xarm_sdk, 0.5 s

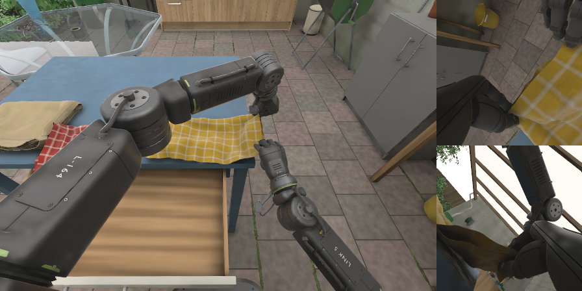R 482 -118 843, 90 13 -42, 37 29 88, 0, tips 13 31 105, 19 42 105, 4 40 106, -11 38 102, -24 40 92. L 610 -128 856, 42 37 -83, -7 92 38, 0, tips 12 -35 105, 16 -43 106, 2 -38 105, -11 -39 103, -24 -40 92. Base. Head 0 50. Camera 130 -2 1270, 64 0 -77, 0 -100 0
right.set_servo_cartesian([482.3, -118.1, 842.9, 115.5, 12.3, 103.9])
right.set_gripper_position(0)
right.move_thumb(13.1, 31.5, 105.5)
right.move_index(19.2, 42.0, 105.5)
right.move_middle(3.6, 40.2, 106.2)
right.move_ring(-10.7, 37.9, 101.9)
right.move_little(-23.6, 40.2, 91.7)
left.set_servo_cartesian([610.2, -127.8, 855.6, 155.2, 24.2, 173.4])
left.set_gripper_position(0)
left.move_thumb(11.8, -34.5, 104.6)
left.move_index(16.3, -42.9, 105.6)
left.move_middle(2.1, -38.3, 105.4)
left.move_ring(-10.7, -38.6, 102.5)
left.move_little(-23.6, -40.2, 91.9)
base.move(0.0, 0.0, 0.0)
head.move(0.0, 49.9)

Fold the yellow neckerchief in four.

right.set_servo_cartesian([484.0, -79.6, 887.2, 120.4, 26.8, 115.4])
right.move_thumb(14.0, 50.9, 97.9)
right.move_index(17.0, 32.7, 101.6)
right.move_middle(4.1, 33.2, 102.5)
right.move_ring(-10.6, 38.1, 101.6)
right.move_little(-23.5, 40.1, 91.7)
left.set_servo_cartesian([612.1, -80.7, 898.0, 166.0, 23.2, 178.2])
left.move_thumb(14.8, -51.4, 97.6)
left.move_index(16.2, -32.4, 101.8)
left.move_middle(3.5, -33.9, 103.1)
left.move_ring(-10.7, -39.3, 102.4)
left.move_little(-23.5, -40.7, 91.8)
base.move(-0.2, 0.0, 0.0)
head.move(-0.2, 49.9)
